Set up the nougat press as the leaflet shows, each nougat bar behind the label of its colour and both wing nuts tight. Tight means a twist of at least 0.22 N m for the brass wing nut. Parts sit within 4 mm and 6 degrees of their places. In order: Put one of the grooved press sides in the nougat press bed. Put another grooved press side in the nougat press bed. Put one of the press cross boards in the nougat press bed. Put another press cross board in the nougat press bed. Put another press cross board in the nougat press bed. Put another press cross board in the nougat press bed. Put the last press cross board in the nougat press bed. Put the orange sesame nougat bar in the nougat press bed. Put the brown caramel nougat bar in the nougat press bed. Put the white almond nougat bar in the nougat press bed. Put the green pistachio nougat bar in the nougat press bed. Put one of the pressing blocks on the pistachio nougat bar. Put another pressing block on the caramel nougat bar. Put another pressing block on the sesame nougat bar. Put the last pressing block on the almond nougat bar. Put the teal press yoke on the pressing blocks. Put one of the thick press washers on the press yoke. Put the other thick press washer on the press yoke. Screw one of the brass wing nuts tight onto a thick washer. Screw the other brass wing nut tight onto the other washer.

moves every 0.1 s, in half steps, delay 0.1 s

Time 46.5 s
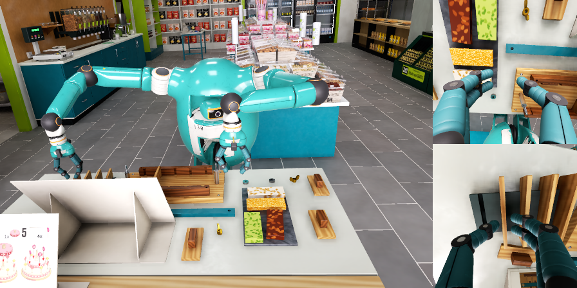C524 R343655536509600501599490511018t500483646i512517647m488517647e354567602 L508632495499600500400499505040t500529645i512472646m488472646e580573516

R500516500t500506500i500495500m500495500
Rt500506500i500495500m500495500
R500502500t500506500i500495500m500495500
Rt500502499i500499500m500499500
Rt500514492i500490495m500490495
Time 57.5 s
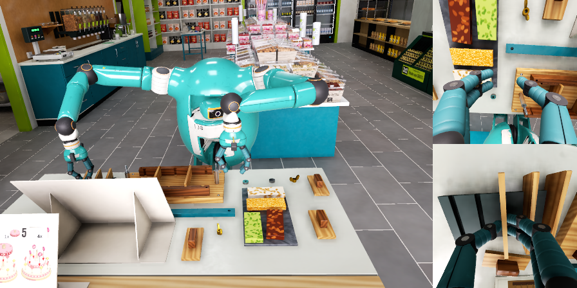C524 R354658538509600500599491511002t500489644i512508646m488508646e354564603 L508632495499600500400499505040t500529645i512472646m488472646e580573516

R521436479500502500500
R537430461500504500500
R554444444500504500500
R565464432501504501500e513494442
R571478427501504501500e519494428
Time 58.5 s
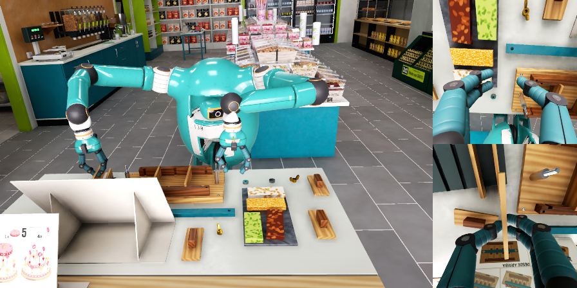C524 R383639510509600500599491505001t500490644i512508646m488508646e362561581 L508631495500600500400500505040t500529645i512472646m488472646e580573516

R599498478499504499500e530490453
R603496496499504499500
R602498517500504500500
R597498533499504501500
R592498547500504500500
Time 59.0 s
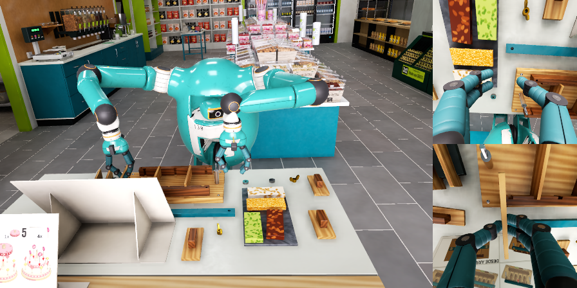C524 R408639506509600500600491501001t500490644i512508646m488508646e369560569 L508632495500600500400500505040t500529645i512472646m488472646e580573516

R587500557499504499500e513484490
R585500560499504499500e516482487
R585502560501504499500e518488482
R580508558501504499500e521496476
R573512554500504500500e526498472
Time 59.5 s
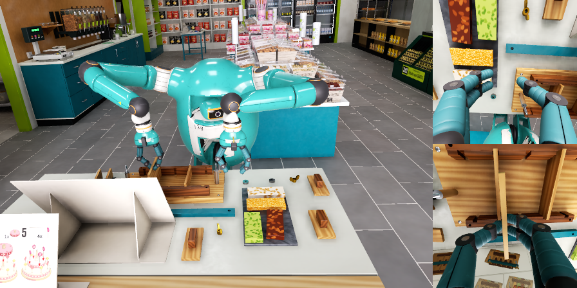C524 R435639522509600499600491497001t500490644i512508646m488508646e373556565 L508632495500600500400499505040t500529645i512472646m488472646e580574516

R551522537e521506473
R527526518501502499500e513510482
R511520509
hold
hold
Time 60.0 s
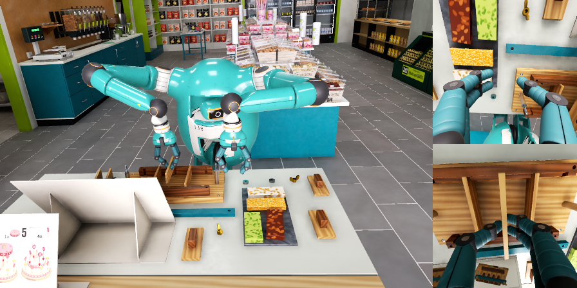C524 R447644531509600499599491494001t500490644i512508646m488508646e378557559 L508632495500600500400499505040t500529645i512472646m488472646e580574516

hold
hold
R500504500
R500508503499500499500
R501510504
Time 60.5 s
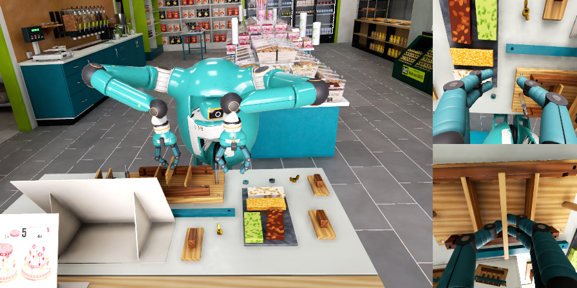C524 R447645531509600499599491495001t500490644i512508646m488508646e378558559 L508632495499600500400499505040t500529645i512472646m488472646e580574516

R500512503
R501512501
R500512500
R500510500
R500510500
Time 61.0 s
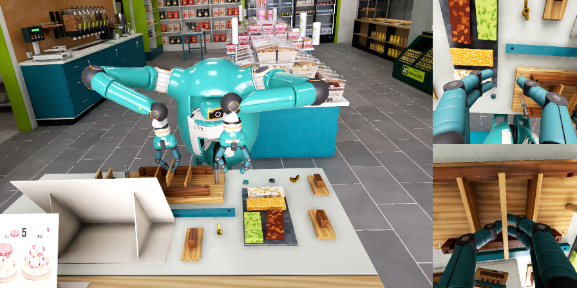C524 R447648531510600499599490495001t500490644i512508646m488508646e378560559 L508632495499600500400499505040t500529645i512472646m488472646e580574516

R500512500
R500512500
R500510500
R500510500
R500512500
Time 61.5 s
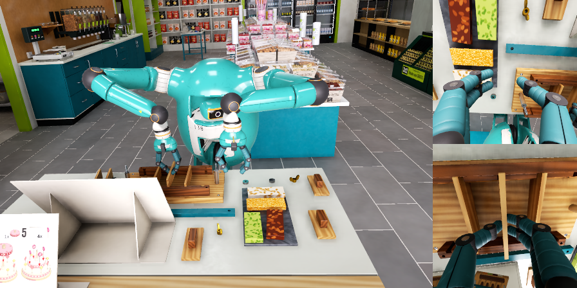C524 R447651531510600499599490495001t500490644i512508646m488508646e378561558 L508632495499600500400499505040t500529645i512472646m488472646e580574516

R500512500
R500510500
R500510500
R500512500
R500512500
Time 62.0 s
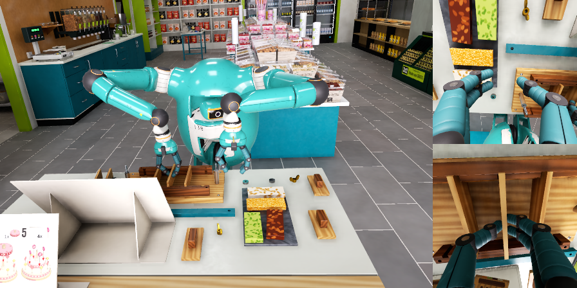C524 R447654531510600499599490495001t500490644i512508646m488508646e379563557 L508632495499600500400499505040t500529645i512472646m488472646e580574516

R500510500t500529482m500475486
R500510500
R500508500
hold
hold
R500500500
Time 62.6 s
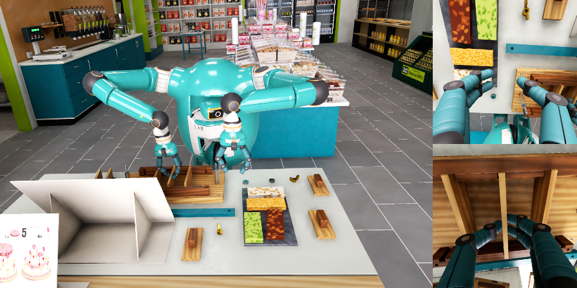C524 R447656531510600498599490495001t500490644i512508646m488508646e379565557 L508632495499600500400499505040t500529645i512472646m488472646e580574516

hold
hold
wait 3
R500500500t500516493i500487494m500487494
R500498500t500499500i500499500m500499500
Rt500499500i500501500m500501500
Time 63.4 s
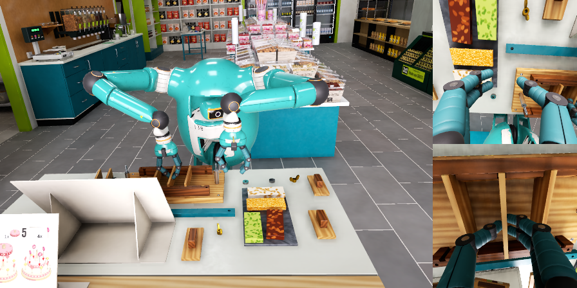C524 R447656531510600499599490494002t500489644i512509646m488508646e379565557 L508632495499600500400499505040t500529645i512472646m488472646e580574516

R500492500t500498500i500502500m500502500
R497474500t500498499i500503499m500503499
R492456494503498500500t500492500i500510500m500510500
R465456479506498500500t500489500i500512500m500512500
R434468464508496500500t500493501 L500500500
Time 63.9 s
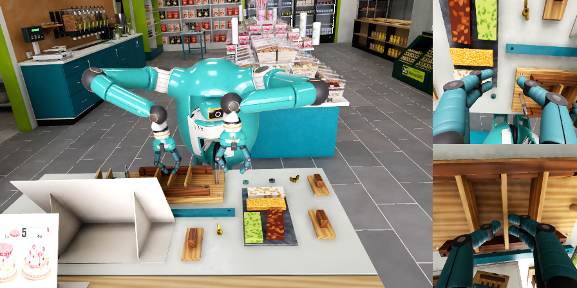C524 R446650531510600499599490495012t500484644i512513646m488513646e378562559 L508631495499600500400499505040t500529645i512472646m488472646e580574516

R415482454510494501500
R410492452510494501500
R408498453510494501500t500499500
R407500457510494501500e489506511
R403500470510496501500e490504513
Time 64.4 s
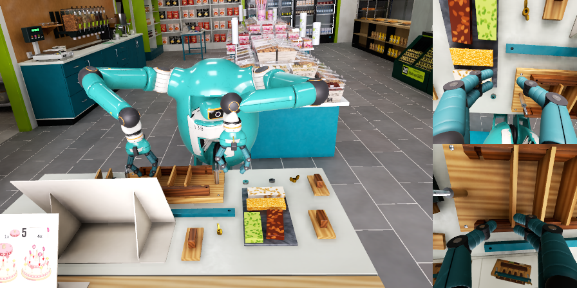C524 R422645518509599509600491500029t500477645i512523646m488523646e371562566 L508632495499600500400499505040t500529645i512472646m488472646e580574516

R402500484510496501500e486506517
R400500501510494501500e482506524
R401504517510494501500e479506530
R405498529508494500500e477500537
R409502545511494500500e476500541
